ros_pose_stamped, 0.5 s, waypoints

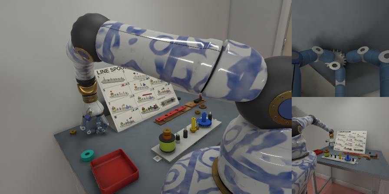R 625 -171 808, 0 -2 -100, 100 4 0, 21, tips 0 -19 133, 16 9 133, -16 9 133. Base. Camera 131 288 1185, 43 -83 -35, -90 -43 -8
pose: {position: {x: 0.6246, y: -0.1711, z: 0.8077}, orientation: {x: 0.694, y: 0.720, z: -0.009, w: 0.007}}
gripper: {position: 0.0214}
thumb: {thumb_x: 0.0000, thumb_y: -0.0187, thumb_z: 0.1329}
index: {index_x: 0.0161, index_y: 0.0093, index_z: 0.1326}
middle: {middle_x: -0.0163, middle_y: 0.0093, middle_z: 0.1328}
base: {forward: 0.0000, left: 0.0000, turn_left: 0.000}

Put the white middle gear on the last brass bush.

pose: {position: {x: 0.6277, y: -0.1656, z: 0.8076}, orientation: {x: 0.694, y: 0.720, z: -0.001, w: 0.002}}
gripper: {position: 0.0210}
thumb: {thumb_x: 0.0000, thumb_y: -0.0187, thumb_z: 0.1332}
index: {index_x: 0.0162, index_y: 0.0091, index_z: 0.1318}
middle: {middle_x: -0.0157, middle_y: 0.0093, middle_z: 0.1327}
base: {forward: -0.0001, left: 0.0000, turn_left: 0.000}
